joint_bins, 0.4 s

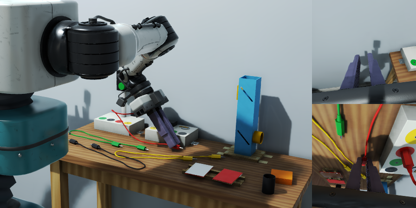R joints 91 -2 -127 54 -87 93 -30, 540 -187 26, -4 -62 -78, 100 -9 2, 13. L joints 116 67 -125 118 -133 48 -111, 588 310 185, 76 -3 -65, -4 -100 0, 20. Torso joints 306. Base. Camera -644 -724 493, 86 44 -26, 46 -89 2

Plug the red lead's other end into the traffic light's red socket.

145 138 143 152 135 120 173 0 128 128 128 128 128 128 128 39 128 128 128 128
